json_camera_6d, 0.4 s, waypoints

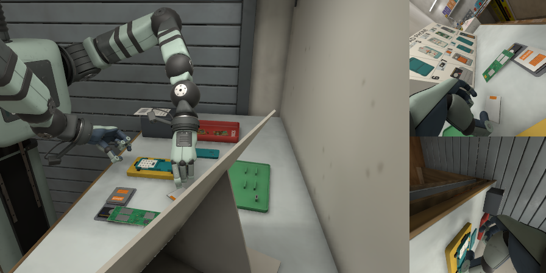R -207 51 696, 75 64 16, 14 -39 91, 28, tips 13 11 90, 13 67 92, 5 37 62, -8 34 55. L -56 104 596, 0 91 41, -3 -41 91, 22, tips 13 -16 90, 14 -64 90, 5 -36 62, -8 -34 55. Base. Camera 376, 1 -91 -41
{"right": {"position": [-0.207, 0.051, 0.696], "rotation": [-0.641, 0.663, 0.388, 0.141, -0.395, 0.908], "gripper": 0.028, "thumb": [0.013, 0.011, 0.090], "index": [0.013, 0.067, 0.092], "middle": [0.005, 0.037, 0.062], "ring": [-0.008, 0.034, 0.055]}, "left": {"position": [-0.056, 0.104, 0.596], "rotation": [-1.000, 0.008, -0.029, -0.030, -0.407, 0.913], "gripper": 0.022, "thumb": [0.013, -0.016, 0.090], "index": [0.014, -0.064, 0.090], "middle": [0.005, -0.036, 0.062], "ring": [-0.008, -0.034, 0.055]}, "base": [0.000, 0.000, 0.000]}

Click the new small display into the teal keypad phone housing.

{"right": {"position": [-0.206, 0.051, 0.696], "rotation": [-0.641, 0.663, 0.388, 0.141, -0.394, 0.908], "gripper": 0.028, "thumb": [0.013, 0.011, 0.090], "index": [0.013, 0.068, 0.092], "middle": [0.005, 0.036, 0.062], "ring": [-0.008, 0.034, 0.055]}, "left": {"position": [-0.056, 0.105, 0.597], "rotation": [-0.817, 0.230, -0.528, -0.576, -0.337, 0.745], "gripper": 0.027, "thumb": [0.013, -0.012, 0.091], "index": [0.013, -0.066, 0.091], "middle": [0.005, -0.037, 0.063], "ring": [-0.008, -0.034, 0.056]}, "base": [0.000, 0.000, 0.000]}
